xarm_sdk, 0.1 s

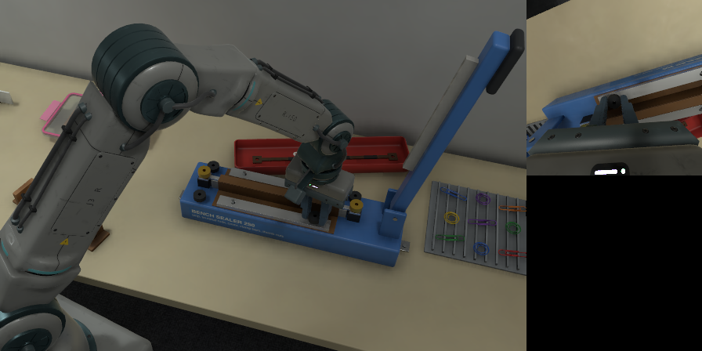R 511 -261 85, 0 -1 -100, 2 100 -1, 24. Base. Camera -138 -466 951, 60 29 -75, 45 -89 2
arm.set_servo_cartesian([511.4, -261.1, 84.9, -179.5, 0.2, 178.9])
arm.set_gripper_position(182)
base.move(0.0, 0.0, 0.0)

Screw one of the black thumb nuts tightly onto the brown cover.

arm.set_servo_cartesian([511.3, -259.8, 85.8, -179.9, 0.4, 150.4])
arm.set_gripper_position(0)
